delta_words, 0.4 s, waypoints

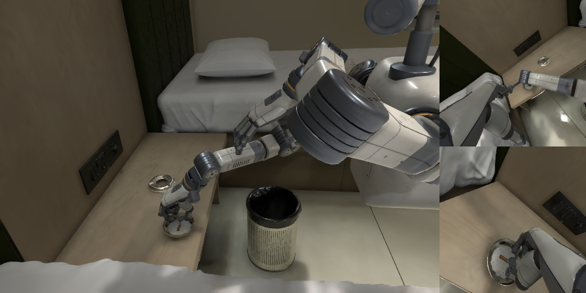R -166 640 666, 0 100 0, -99 0 12, 1, tips 18 35 107, 19 59 108, 6 44 74, -10 40 66, -21 39 59. L 85 343 588, 1 100 3, 99 -1 -12, 96, tips 15 12 123, 21 -106 124, 4 -106 125, -13 -107 122, -28 -104 102. Camera 1091, -3 50 86, 100 6 0

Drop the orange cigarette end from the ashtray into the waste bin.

R right 3 down 29 near 3 tipaway 0 open 1t500500500i500500499m500501501r500500500l500500500 L right 0
